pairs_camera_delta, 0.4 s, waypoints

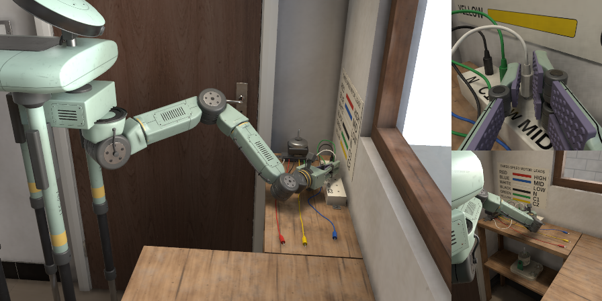R 367 56 1545, 75 -24 61, 66 32 -69, 12. Base. Camera 769, 1 -91 -42

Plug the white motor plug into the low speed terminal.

position x=+0 y=+20 z=+9 rotation rx=-0.2 ry=-0.1 rz=+0.4 grip=-12 | base forward=+0 left=+0 turn_left=+0.0
